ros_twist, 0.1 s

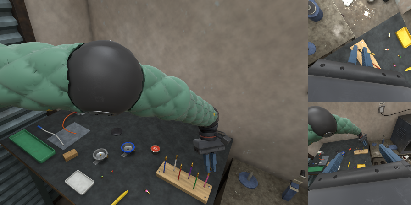R 636 -120 560, 53 78 -34, 84 -55 5, 110. L 950 258 143, 8 -50 -86, -99 -16 0, 15. Camera 648 -154 727, 12 83 -54, 99 -11 6

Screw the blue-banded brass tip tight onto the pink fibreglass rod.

right_twist: {linear: {x: 0.000, y: 0.000, z: 0.000}, angular: {x: 0.00, y: 0.00, z: 0.00}}
right_gripper: {position: 0.110}
left_twist: {linear: {x: 0.000, y: -0.007, z: 0.006}, angular: {x: -0.01, y: 0.03, z: 2.01}}
left_gripper: {position: 0.015}
